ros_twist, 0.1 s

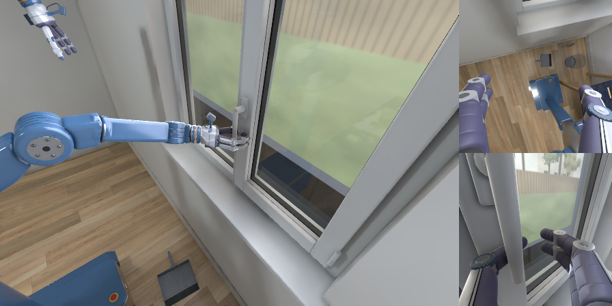R 883 -381 1297, 79 -61 -8, -61 -79 4, 19, tips 0 -21 146, 12 15 147, -12 15 147. L 528 247 1480, 20 -17 -96, -29 -95 11, 126, tips 0 75 145, 12 -74 147, -12 -74 147. Camera 479 -780 1701, 50 58 -64, 78 -63 3

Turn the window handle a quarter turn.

right_twist: {linear: {x: 0.015, y: -0.071, z: 0.028}, angular: {x: -0.55, y: 0.01, z: 0.00}}
right_gripper: {position: 0.003}
right_thumb: {thumb_x: 0.000, thumb_y: 0.094, thumb_z: -0.028}
right_index: {index_x: 0.000, index_y: -0.072, index_z: -0.019}
right_middle: {middle_x: 0.000, middle_y: -0.072, middle_z: -0.020}
left_twist: {linear: {x: 0.002, y: 0.005, z: -0.002}, angular: {x: 0.00, y: 0.00, z: 0.00}}
left_gripper: {position: 0.126}
left_thumb: {thumb_x: 0.000, thumb_y: 0.000, thumb_z: 0.000}
left_index: {index_x: 0.000, index_y: 0.000, index_z: 0.000}
left_middle: {middle_x: 0.000, middle_y: 0.000, middle_z: 0.000}
